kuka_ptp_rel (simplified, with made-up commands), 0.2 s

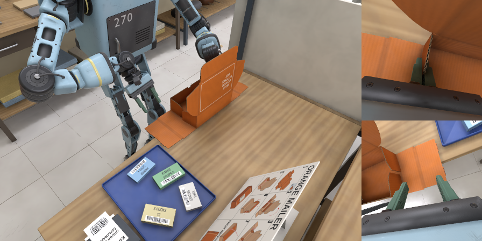R joints 72 50 -96 137 20 -79 -77, 366 -161 894, 56 11 -82, -9 -98 -20, 62. L joints 34 30 -42 104 15 -76 -136, 491 197 809, 51 -1 -86, -1 -100 0, 2. Torso joints 495. Base. Camera 965 -615 1582, -47 50 -73, 72 69 0

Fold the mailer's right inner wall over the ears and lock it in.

R: PTP_REL {A1 -6.12, A2 3.52, A3 -3.83, A4 1.14, A5 -13.21, A6 1.30, A7 3.30}
L: PTP_REL {A1 -0.13, A2 0.07, A3 -0.02, A4 0.11, A5 -0.08, A6 0.05, A7 0.07}
L: GRIP(0.0)
